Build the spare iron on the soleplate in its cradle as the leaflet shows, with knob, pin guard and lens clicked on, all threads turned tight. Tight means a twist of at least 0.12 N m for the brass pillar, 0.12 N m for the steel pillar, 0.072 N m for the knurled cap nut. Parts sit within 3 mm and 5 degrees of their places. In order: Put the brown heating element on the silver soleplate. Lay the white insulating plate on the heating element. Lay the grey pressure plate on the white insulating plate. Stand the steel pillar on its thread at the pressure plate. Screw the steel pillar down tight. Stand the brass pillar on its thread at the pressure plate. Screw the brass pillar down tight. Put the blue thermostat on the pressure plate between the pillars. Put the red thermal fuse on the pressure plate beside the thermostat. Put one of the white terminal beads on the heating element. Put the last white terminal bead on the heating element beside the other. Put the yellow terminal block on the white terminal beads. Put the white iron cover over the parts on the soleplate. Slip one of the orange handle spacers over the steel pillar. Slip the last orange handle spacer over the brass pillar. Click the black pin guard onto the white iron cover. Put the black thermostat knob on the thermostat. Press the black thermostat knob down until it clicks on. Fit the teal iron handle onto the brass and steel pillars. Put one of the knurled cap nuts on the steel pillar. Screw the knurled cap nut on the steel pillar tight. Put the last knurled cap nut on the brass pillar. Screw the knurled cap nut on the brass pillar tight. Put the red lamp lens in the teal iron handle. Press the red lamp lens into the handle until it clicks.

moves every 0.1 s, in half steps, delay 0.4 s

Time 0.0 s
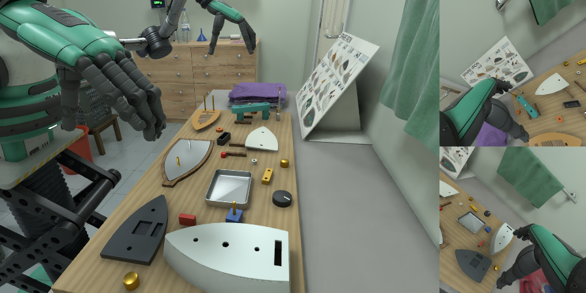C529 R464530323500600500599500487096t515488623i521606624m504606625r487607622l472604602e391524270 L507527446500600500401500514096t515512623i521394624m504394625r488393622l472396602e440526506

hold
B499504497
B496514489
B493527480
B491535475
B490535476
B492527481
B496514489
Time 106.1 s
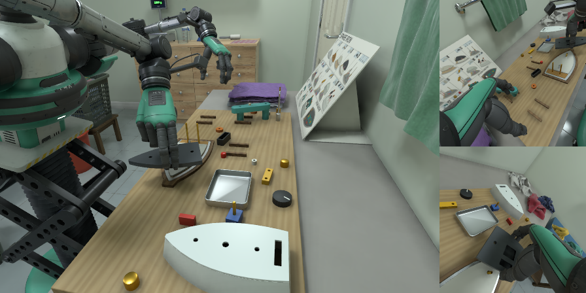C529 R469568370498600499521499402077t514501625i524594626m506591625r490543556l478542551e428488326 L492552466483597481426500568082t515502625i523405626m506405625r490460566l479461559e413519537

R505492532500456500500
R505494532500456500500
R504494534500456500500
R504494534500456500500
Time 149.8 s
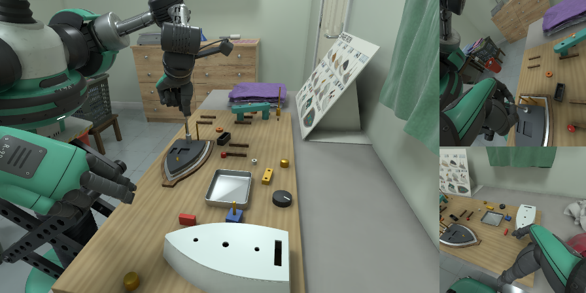C529 R451553324495580559596520481096t515491624i524602626m507603625r490540566l479539560e348531290 L474560403500600501538501408000t518462606i519447608m507455563r490458556l478458551e464500457

L502502498500396500500t500506501i499493499m500501502r500501501l500501501
L503500497500386500500t500504500i499492499m500501505r500503503l500500503e504502552
L503500497500384500500t500501500i499494500m500502507r500502506l500501504
L503496497500382498500t500499500i500498500m500501507l501502506e496496585
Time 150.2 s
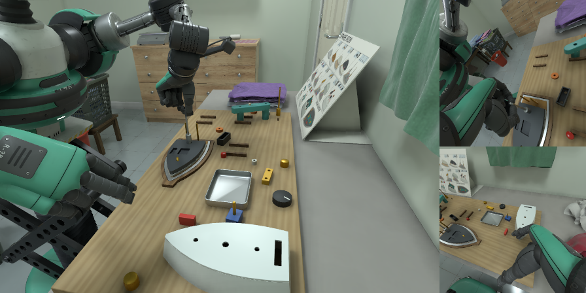C529 R451553324495580559596520481096t515491624i523602626m507603625r490540566l479539560e348531290 L474560402500600501556501417000t518464606i519446608m507455563r490458556l478458551e465500457

L504498499498382500500m500500506
L504498501498384500500r500500502l500501502
L505498503498384498500m500499503r500500502l500500502
L503498503500384498500r500500502
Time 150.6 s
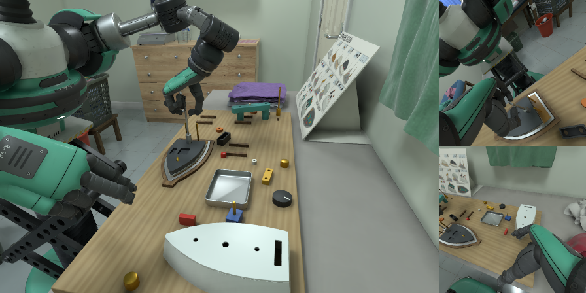C529 R451553324495580560596520481096t515491624i523602626m507603625r490540566l479539560e347531290 L475561402500600501599500484006t518468606i518438607m507456567r490460559l478458553e465501468

L500498502498384498500r500500502e455468582
L500498502498390498500r500500502
L498496502498398498500l501501501e449432538
L498498502498410498500
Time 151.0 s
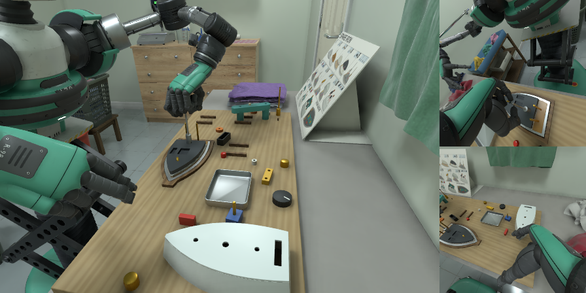C529 R451553324495580560596520481096t515491624i523602626m507603625r490540566l479539560e348532290 L476561402500600502576499565005t518468606i518438608m507456573r490460563l478460558e462501488

L498498500500422498500e450402478
L498498498500428500500
L498498500500432500500
L498498502500440500500e448414432
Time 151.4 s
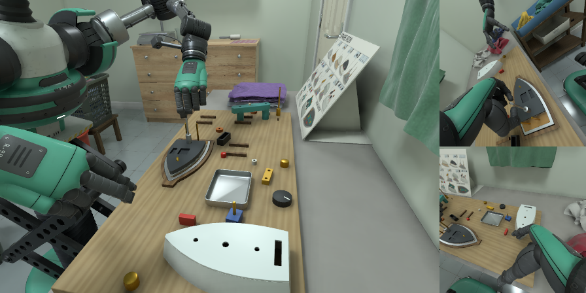C529 R451553324495580559596520481096t515491624i524602626m507603625r490540566l479539560e347531290 L476560402500600501505499600006t518468606i518438608m507456574r490460565l478461559e452491502

L499498504500444500500e473460461
L499500504500446500500e497492484
L500500502500442500500e516512497
L498502502500422500500e539530493
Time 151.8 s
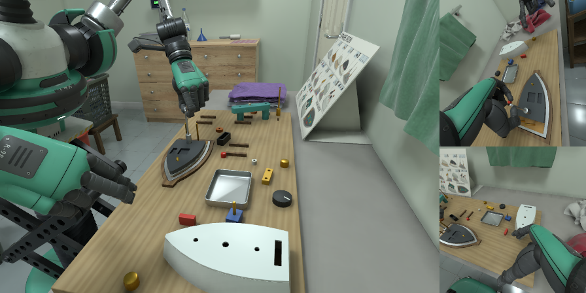C529 R451553324495580559596520481096t515491624i523602626m507603625r490540566l479539560e348531290 L476560402500600501452499588006t518468606i518438608m507456574r490460566l479461560e440469492

L498500502500398500500e562546476
L498498502500386498500e573558453
L497500503500382500500e557544424
L494502501500382502500
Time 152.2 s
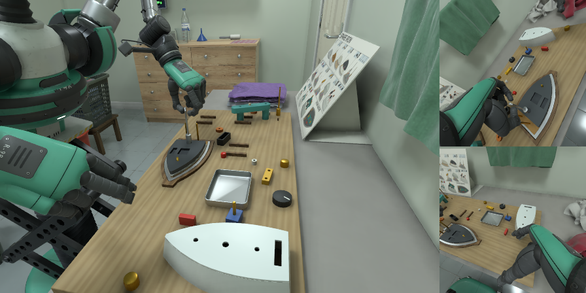C529 R451553324495580559596520481096t515491624i524602626m507603625r490540566l479539560e348531290 L476560403499600501421499561006t518468606i518438608m507456574r490460566l479461560e438465487

L494502499502384502500
L494500499502384502500e510510406
L494502499502382502500
L493500497500382502500e503516430
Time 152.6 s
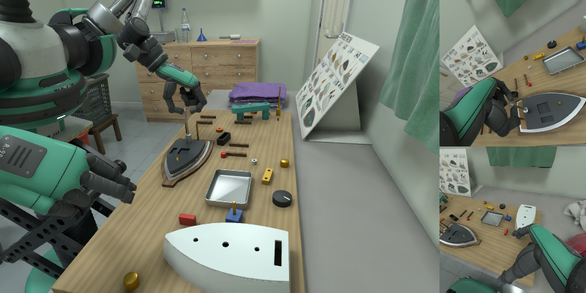C529 R451553324495580559596520480096t515491624i523602626m507603625r490540566l479539560e347531290 L476560404500600500401500486006t518468606i518438608m507456574r490460566l479461560e451474478

L495502497500390502500
L499498496500428500500
L500500498500472500500
hold
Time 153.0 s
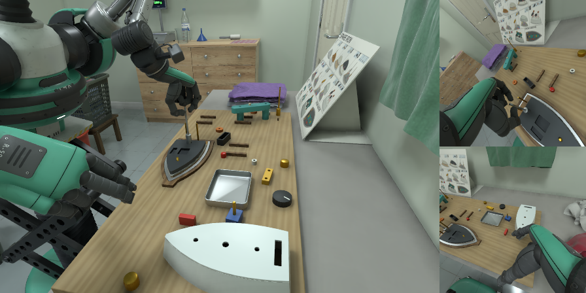C529 R451553324495580559596520481096t515491624i523602626m507603625r490540566l479539560e347531290 L475560404501600500447501415006t518468606i518438608m507456574r490460566l479461560e454477459

hold
L498500500t500498500i500502500
L498500500500500502500t500495500i500505500
hold
